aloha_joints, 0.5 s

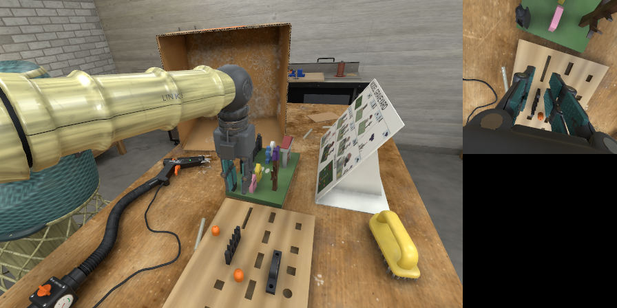R joints 120 49 63 107 -73 -81 -14, 719 -241 139, 0 0 -100, 91 -42 0, 27. Torso joints 589. Base. Camera 706 -678 479, 0 86 -51, 100 -5 -8
[2.089, 0.856, 1.099, 1.861, -1.269, -1.414, -0.236, 0.24, 0.589, 0.000, 0.000, 0.000]

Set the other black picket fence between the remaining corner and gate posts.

[2.117, 1.002, 1.053, 1.901, -1.315, -1.443, -0.339, 0.24, 0.587, 0.000, 0.000, 0.000]
